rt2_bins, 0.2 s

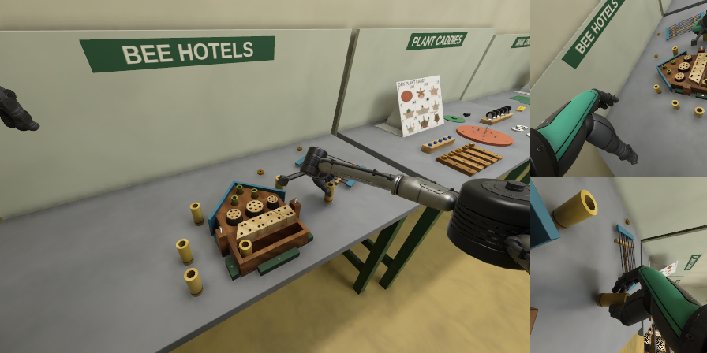R 666 -272 63, -6 -52 -85, 99 -11 0, 23, tips 15 28 124, 24 65 125, 6 68 125, -10 43 57, -22 41 51. L 410 331 396, 0 0 -100, -99 16 0, 96, tips 15 12 123, 21 -106 124, 4 -106 125, -13 -107 122, -28 -104 102. Base. Head -5 31. Camera 132 -8 522, 80 -8 -59, -9 -100 1

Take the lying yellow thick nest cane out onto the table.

0 128 130 126 138 124 128 234 128 127 128 128 128 128 128 129 128 128 128 127 128 128 128 128 128 128 128 128 128 0 128 128 128 128 128 128 128 128 128 128 128 128 128 128 128 128 128 128 128 128
